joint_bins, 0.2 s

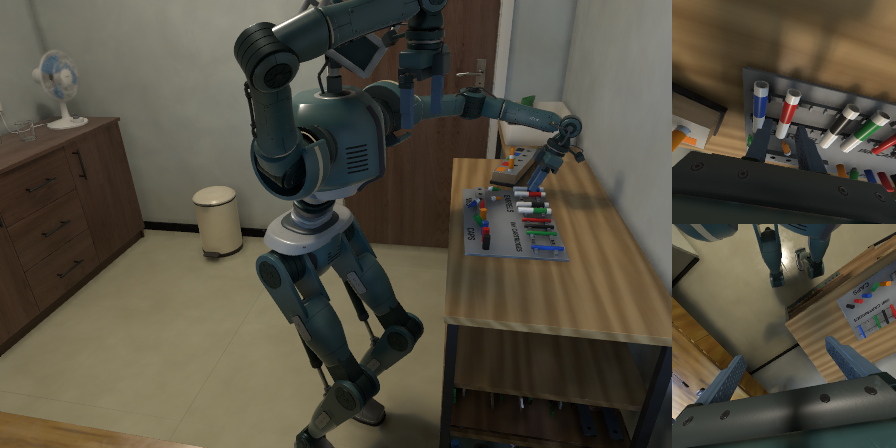R joints 155 32 -111 97 -36 101 -120, 327 -131 1239, 0 0 -100, 0 100 0, 110. L joints 79 69 -90 59 -83 102 14, 390 548 857, -36 -15 -92, 39 -92 0, 32. Torso joints 354. Base. Camera 738 -977 1486, -53 71 -45, 82 58 -5

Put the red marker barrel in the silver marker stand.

128 128 128 128 128 128 128 255 122 126 127 125 129 121 126 75 128 128 128 128
